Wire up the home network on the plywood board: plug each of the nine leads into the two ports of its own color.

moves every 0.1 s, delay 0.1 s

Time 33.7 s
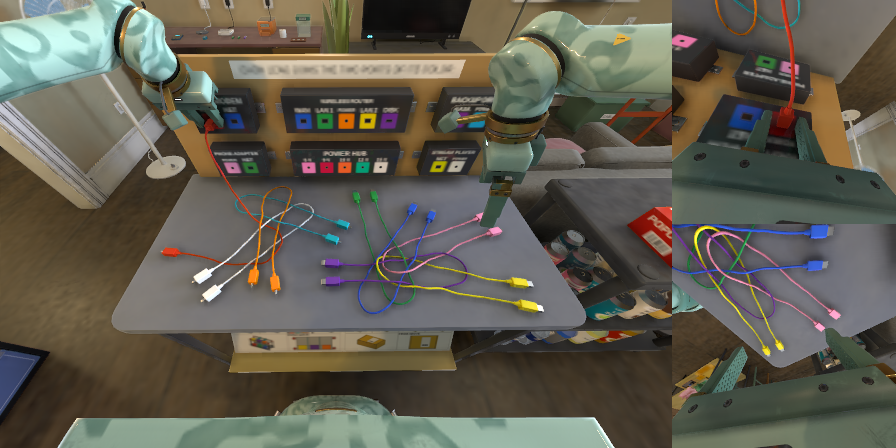C551 R571575328519598492536500593110e614512284 L431568383500586551400499500034e393522293 E500551

L500496489
L499492476
L497489463499498500500
L495491454498495499500
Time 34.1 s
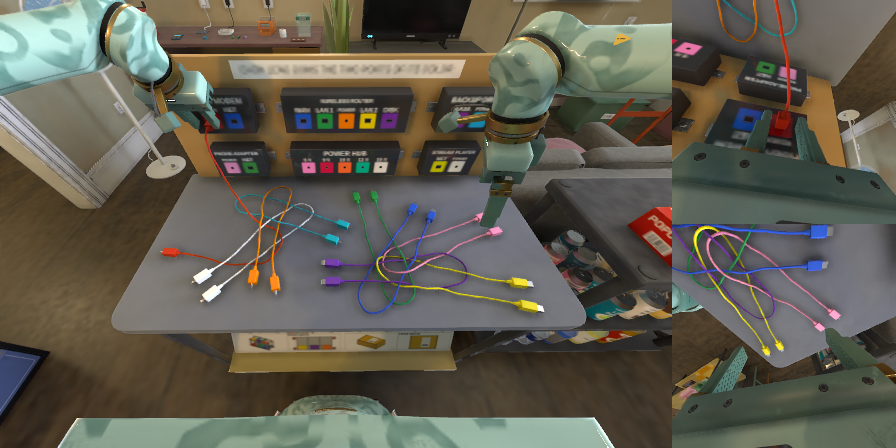C551 R571576328519598492536500593110e614512284 L430566377499586551400499500034e390520290 E500551

L493496452496486498500
L490502452493476497500
L488508456492471496500
L485513459493470497500
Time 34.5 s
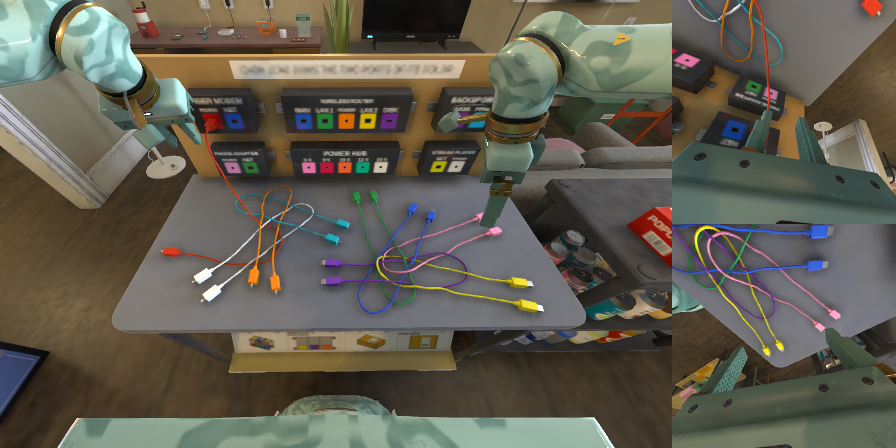C551 R571576328519598492536500593110e614512284 L426565357490589544403502475034e382518281 E500551

L483519462494469499500
L482523465496468500500
L481527469497468501500
L481531472498469502500
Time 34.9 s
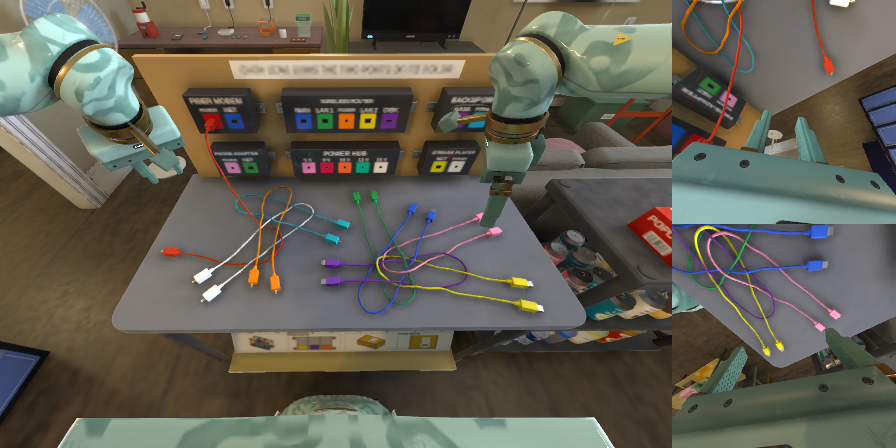C551 R571576328519598492536500593110e614512284 L419574341475592530425501434034e379519277 E500551

L480533475499469504500
L481535478501469505500
L482537482502470506500
L483539484503472507500
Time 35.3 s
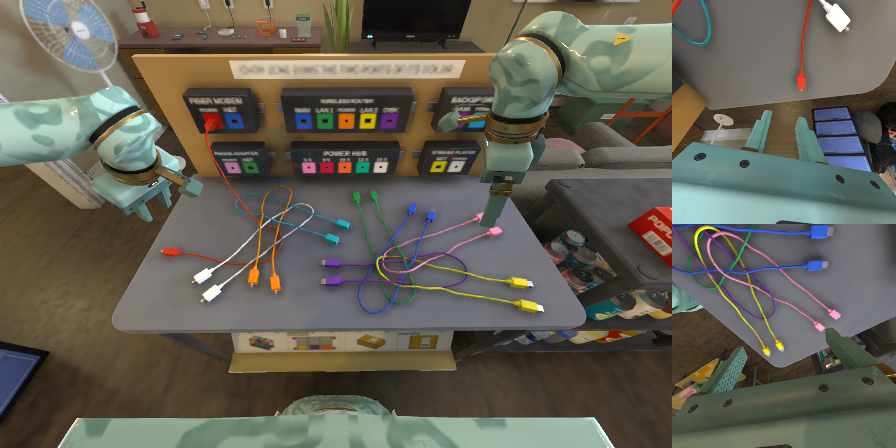C551 R571575328519598492536500593110e614512284 L410589331459590514463498407034e378524277 E500551

L486537488503479505500
L490533491502488503500
L494524495501495502500
L498516498
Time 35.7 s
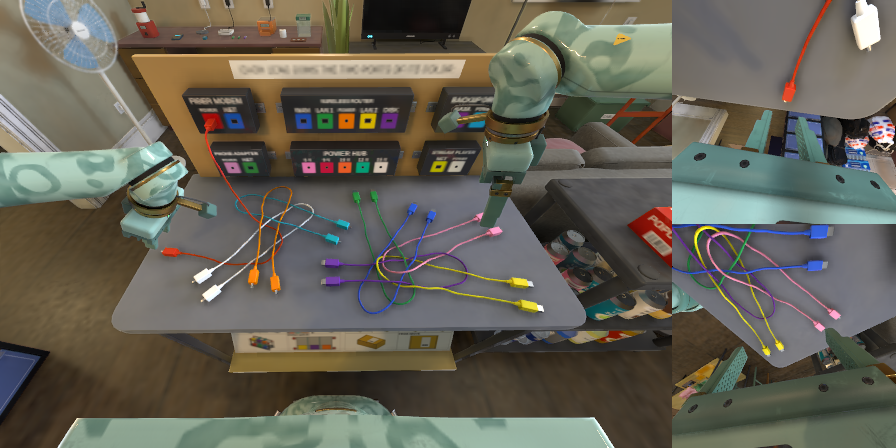C551 R571575328519598492536500593110e614512284 L405604326450587505489499401034e379531280 E500551

L500508499
L500503499
hold
L500500500
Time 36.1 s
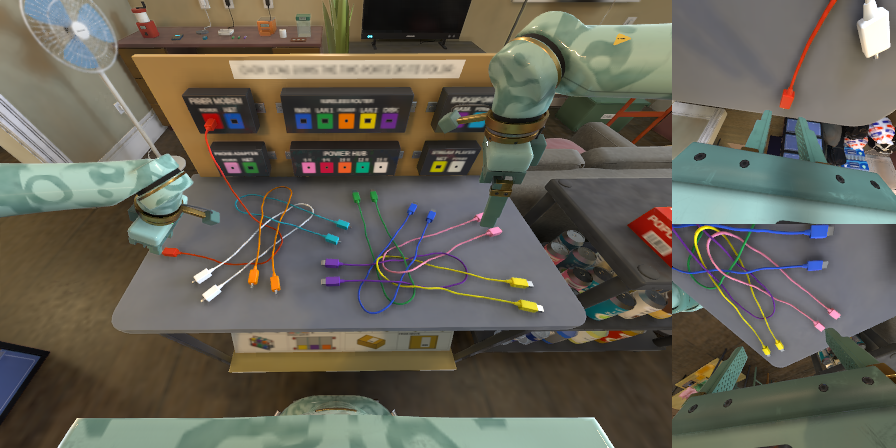C551 R571575328519598492536500593110e614512284 L404608326450586505489499401034e379533281 E500551

hold
hold
L499509499
L498518499501501499500
L498519500
